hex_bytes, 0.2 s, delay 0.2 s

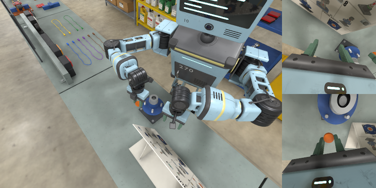R -16 720 482, 0 100 -1, 79 -1 -61, 32. L 154 687 341, 0 100 0, -84 1 55, 68. Base. Camera 882, 0 80 60, 100 0 0

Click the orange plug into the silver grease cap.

9948B16B9800800800FFF80B7FA801800800800614800800800
